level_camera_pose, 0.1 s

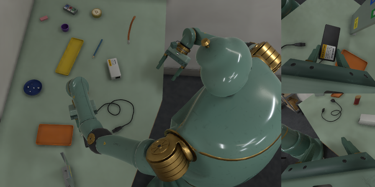R 152 1452 925, -54 60 -58, -73 1 69, 85. L -201 1445 635, 12 88 -45, -96 0 -27, 50. Base. Camera 1551, 2 87 49, 100 -2 0
R538863481446560442427501569085 L450861409512588455404500473050 B500500500

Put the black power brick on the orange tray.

R539863482446561442427501569085 L448861410505588453401500489039
